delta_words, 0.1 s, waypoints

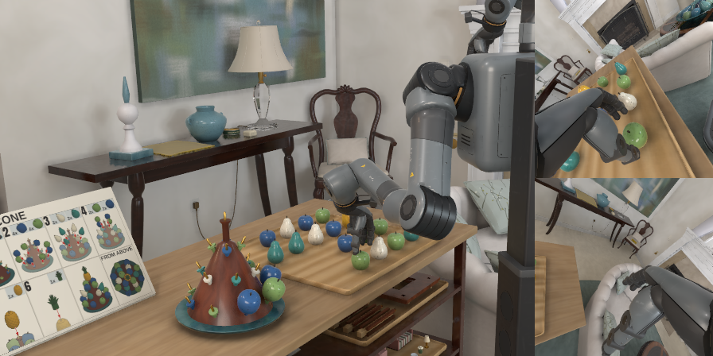R 615 140 1889, 0 100 0, -4 0 100, 96, tips 17 -13 122, 29 106 123, 6 107 125, -18 107 121. L 229 569 1617, 0 100 0, -48 0 -88, 63, tips 17 -7 124, 27 -86 125, 6 -86 125, -13 -40 67. Base. Camera 645, -1 23 97, 100 4 0

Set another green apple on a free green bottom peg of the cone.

R right 0 L left 2 down 38 away 1 tipaway 0 close 11t500496500i500506500m500509500r500500500 B500500500
